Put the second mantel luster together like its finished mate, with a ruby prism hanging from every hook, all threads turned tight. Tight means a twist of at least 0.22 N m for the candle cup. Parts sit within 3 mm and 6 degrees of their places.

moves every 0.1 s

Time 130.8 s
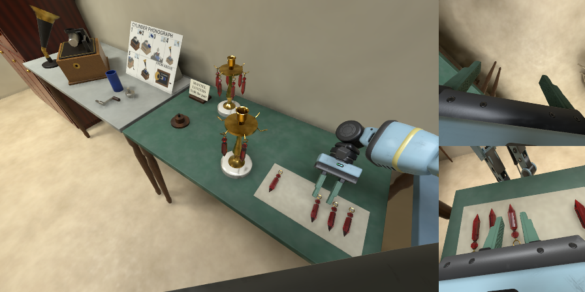C548 R580634314459563434415500553031e625566284 L387567289500600500401500484110e359535220

R501515496
R501519496e496504502
R500518498e495504503
R499514500501499500500
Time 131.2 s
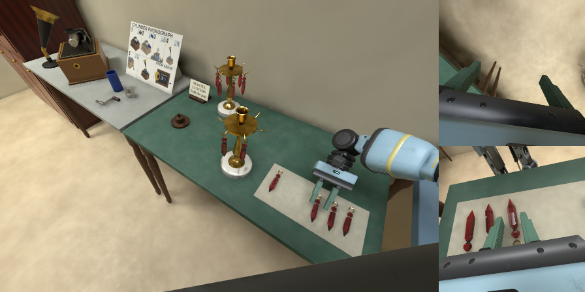C548 R581641312459563434415500553031e624568285 L387567289500600500401500484110e359535220

R500510500
R500506500
R500503500
hold
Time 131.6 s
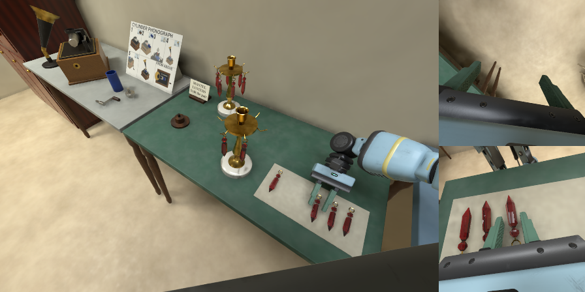C548 R581644312459563434415500552031e623570285 L387567289500600500401500484110e359535220

R500500500500500500481
hold
hold
hold
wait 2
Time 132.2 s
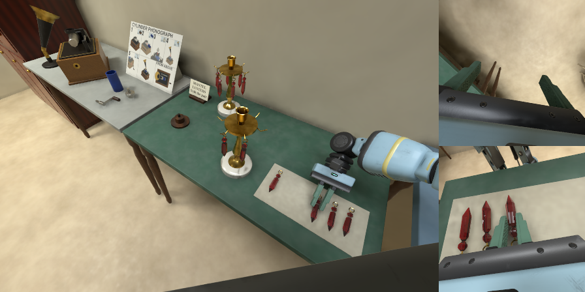C548 R581644312459563434415500552016e623570285 L387567289500600500401500484110e359535220

R500494500
R500488500
R499481502501498499500
R498476504503495498500
